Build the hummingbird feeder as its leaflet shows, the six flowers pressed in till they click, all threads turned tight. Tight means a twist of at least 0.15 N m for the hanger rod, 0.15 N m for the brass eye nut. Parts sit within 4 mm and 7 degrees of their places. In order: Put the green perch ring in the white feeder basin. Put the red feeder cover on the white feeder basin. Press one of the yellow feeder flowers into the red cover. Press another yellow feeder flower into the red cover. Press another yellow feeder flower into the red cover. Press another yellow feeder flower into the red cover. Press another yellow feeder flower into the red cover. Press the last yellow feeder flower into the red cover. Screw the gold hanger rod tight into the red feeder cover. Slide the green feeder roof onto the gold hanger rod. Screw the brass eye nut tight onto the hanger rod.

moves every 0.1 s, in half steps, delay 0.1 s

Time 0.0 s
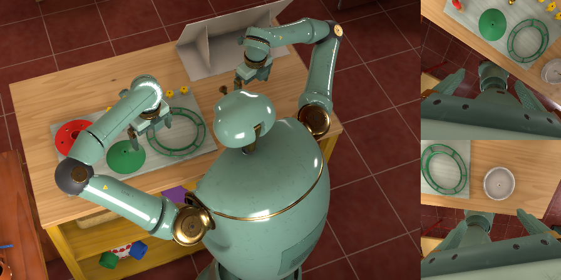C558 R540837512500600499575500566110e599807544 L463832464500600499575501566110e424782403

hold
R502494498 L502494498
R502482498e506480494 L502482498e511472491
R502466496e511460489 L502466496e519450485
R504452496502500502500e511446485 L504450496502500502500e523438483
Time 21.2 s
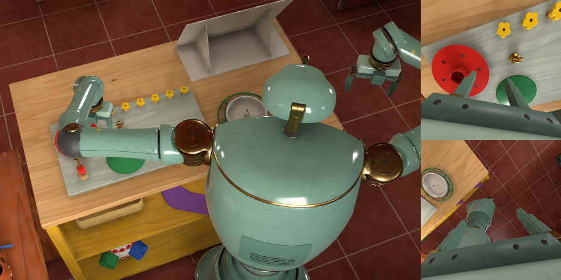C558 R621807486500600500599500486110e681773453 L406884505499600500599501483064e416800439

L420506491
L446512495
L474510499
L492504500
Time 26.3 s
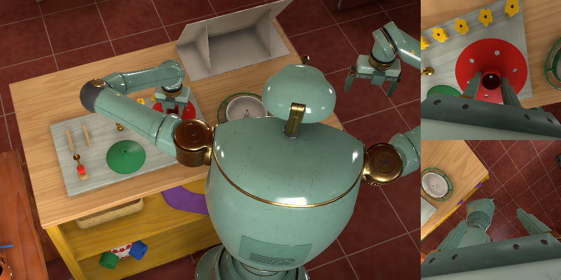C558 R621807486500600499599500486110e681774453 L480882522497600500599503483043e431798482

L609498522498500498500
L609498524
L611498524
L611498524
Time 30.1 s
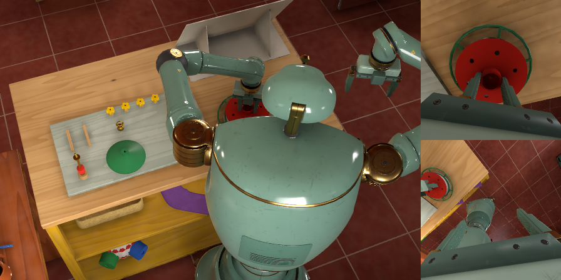C558 R621807486500600499599500486110e681774453 L540889530498600500598502483043e477806510

L500508500
hold
hold
L500502498
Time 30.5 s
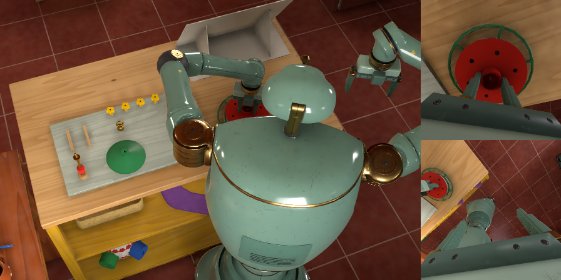C558 R621807486500600499599500486110e681774453 L540891531497600501598503483043e478806510

hold
L500498500500500500500
hold
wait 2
L500500498500500500513
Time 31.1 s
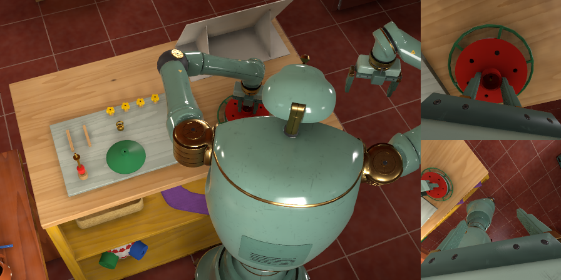C558 R621807486500600499599500486110e681774453 L540891531497600500598503483043e478806511

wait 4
L498498500
hold
hold
hold
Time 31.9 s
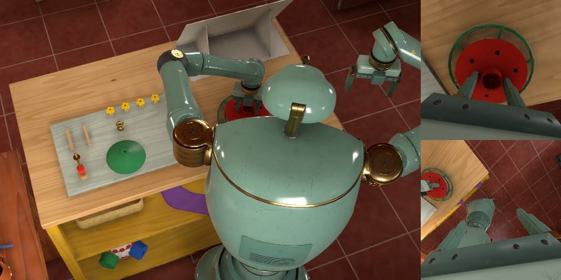C558 R621807486500600499599500486110e681774453 L540891531497600500598503483056e478806510

L500482498
L496466500
L473458511500502498500
L447466523500504498496
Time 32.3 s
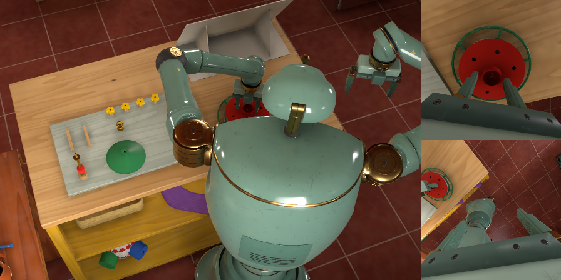C558 R621807486500600499599500486110e681774453 L538885531498600501598502482056e475803510

L424478534500504500500
L410492539500504502496
L403498543500504500500
L403500543500504500500
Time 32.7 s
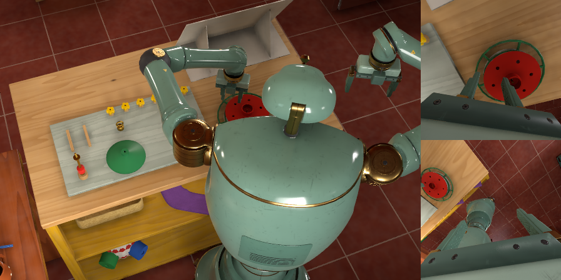C558 R621807486500600499599500486110e681774453 L520882539498600500598502479048e462802506

L404500541500504500500
L404500541500504502495
L403500543
L405502543502504500500
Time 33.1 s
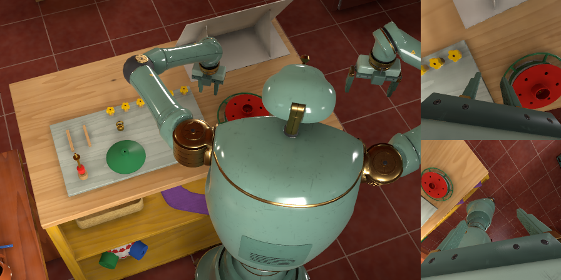C558 R621807486500600499599500486110e681774453 L500882548498600500597502476043e452802500

L410510539502504500500
L420518534
L449528523500502502500
L475532511
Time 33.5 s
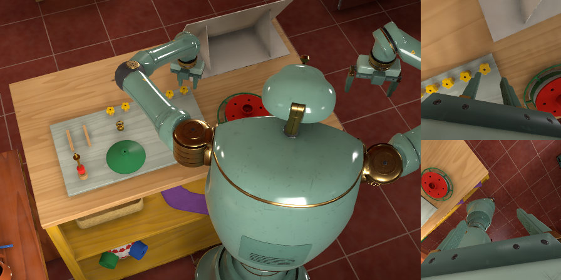C558 R621807486500600500599500486110e681774453 L484886554499600499597501474043e448805497

L494522504
L498508500502500500500
hold
hold
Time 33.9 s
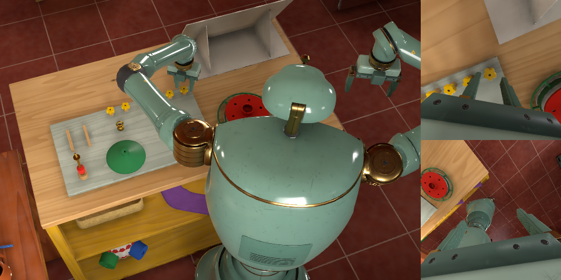C558 R621807486500600499599500486110e681774453 L483889555498600500596502474043e449807497

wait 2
L500506502
L498516504
L498520504
L500520502
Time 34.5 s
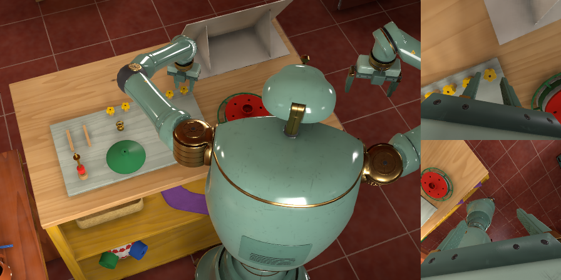C558 R621807486500600499599500486110e681774453 L483891555498600500596502474043e450808498

hold
hold
hold
L498500500500500500460
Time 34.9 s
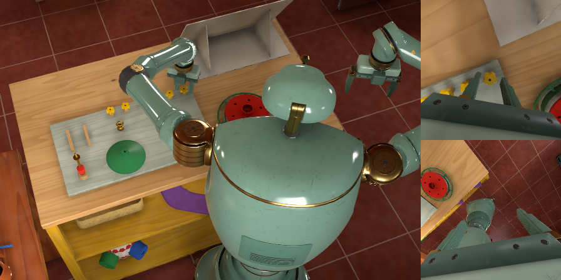C558 R621807486500600499599500486110e681774453 L483893555498600500596502474043e450809498

L498500500500500500460
L500500498500500500469
hold
hold
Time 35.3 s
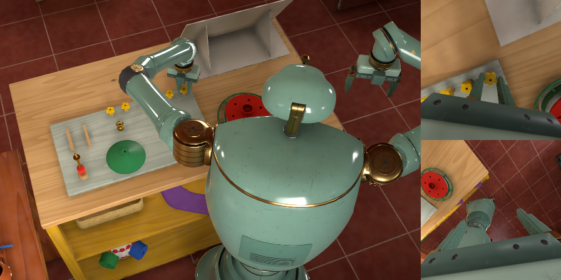C558 R621807486500600499599500486110e681774453 L483893555498600500596502474028e450809498

hold
L500480500
L502458498e492472500
L518438493
L541432486
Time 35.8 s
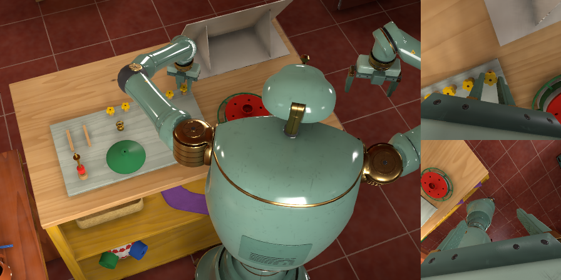C558 R621807486500600499599500486110e681773453 L483888555498600500597502474028e449805498

L567454480
L592480473
L604496468498502500500
L604498468
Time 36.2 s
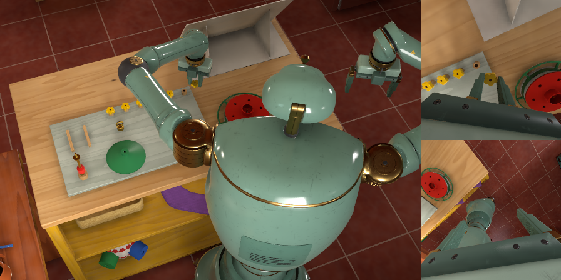C558 R621807486500600499599500486110e681773453 L499880551498600500596502474028e454802502

L604498468
L604498468
L604498468e565494528
L602500468e569494526
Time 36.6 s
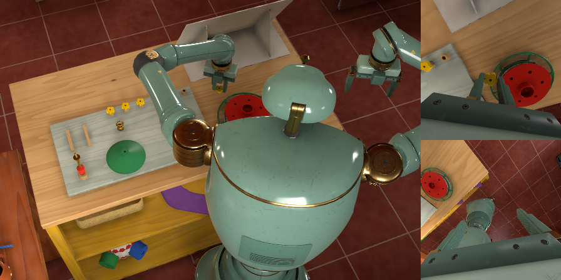C558 R621807486500600499599500486110e681773453 L523880544498600500596502473028e466801508

L602500468
L602500470
L598504472
L588512471
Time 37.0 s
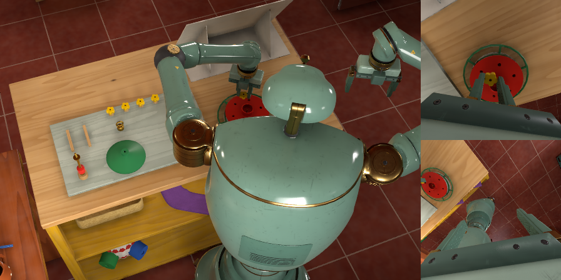C558 R621807486500600499599500486110e681773453 L542880539498600500596502473028e482801512

L559522479
L531528490500502498500
L510520497
hold
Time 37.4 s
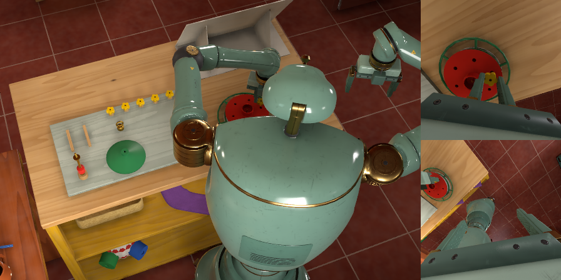C558 R621807486500600499599500486110e681773453 L553885535498600500596502472028e490805512

hold
hold
L500508500
L500516500
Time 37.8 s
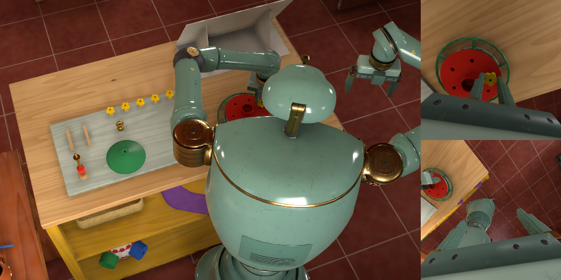C558 R621807486500600499599500486110e681773453 L553886535498600500596502472028e490806512

L500520500
L500518500
L500512500
hold
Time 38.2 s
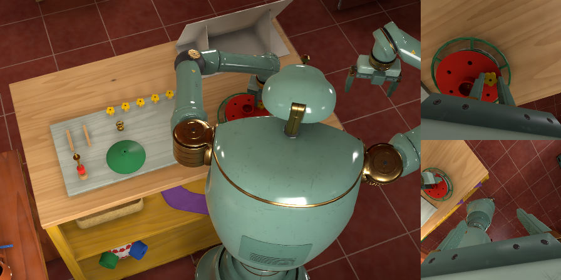C558 R621807486500600499599500486110e681774453 L553890536498600500596502472028e491808512

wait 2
L500506498
L498516498
L498520498
L498524498
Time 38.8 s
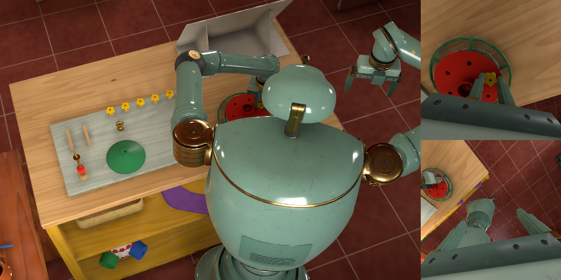C558 R621807486500600500599500486110e681773453 L553891536498600501596502472028e491809512

hold
hold
L498512498
L498502498498500500510
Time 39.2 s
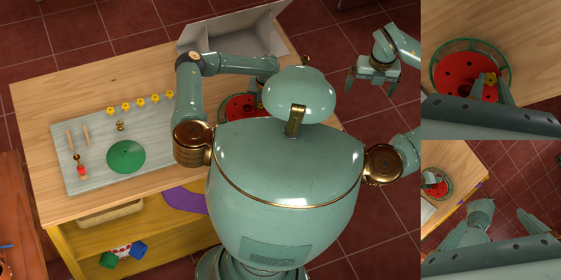C558 R621807486500600500599500486110e681774453 L553891536498600501596502472028e491809512

L498500498498500500509
L500496498
hold
hold
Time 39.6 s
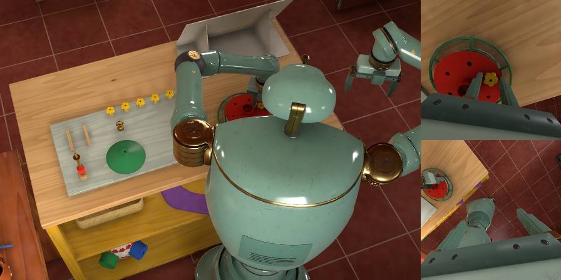C558 R621807486500600499599500486110e681774453 L553891535498600500596502472037e491809512

hold
hold
hold
L500480500
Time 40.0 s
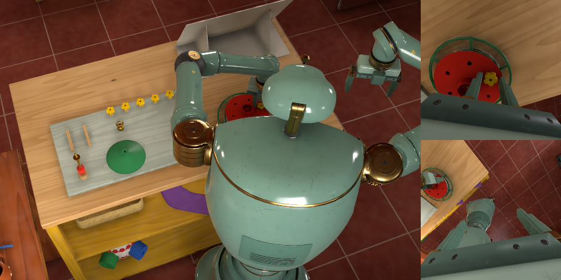C558 R621807486500600499599500486110e681773453 L553891535498600500596502472037e491809512

L494464500
L468458502
L438468504
L413480509
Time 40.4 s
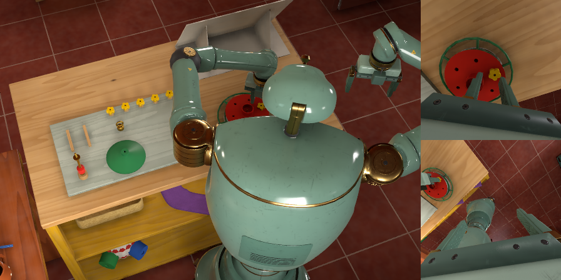C558 R621807486500600499599500486110e681774453 L547884536499600500596501472037e484804512

L399494510500498502503
L393498512
L393500510
L395500510e422490469
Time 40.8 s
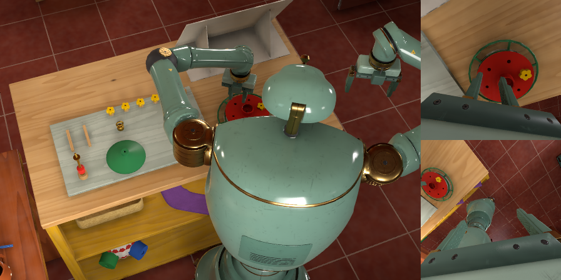C558 R621807486500600499599500486110e681774453 L525883538498600500596502473037e466802507

L395500510
L395498510
L393500508
L393500510
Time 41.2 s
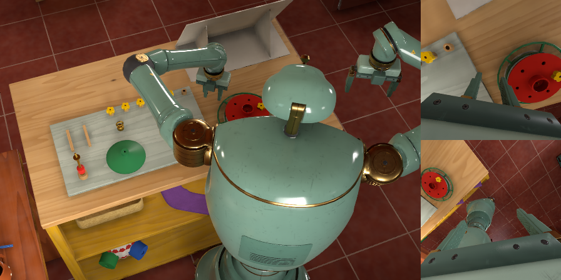C558 R621807486500600499599500486110e681774453 L503883540498600500596502473040e450801499

L395500514
L397500522502498502503
L400500530
L408506539
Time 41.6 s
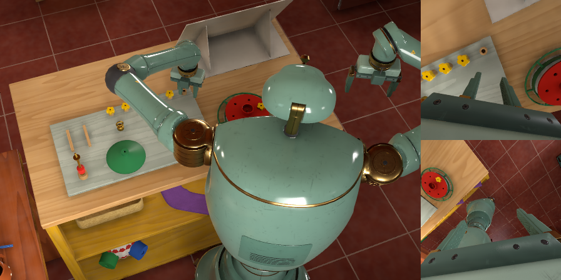C558 R621807486500600500599500486110e681774453 L479883545498600500596502474043e440802491

L422516540
L448526529
L475530517
L492522506
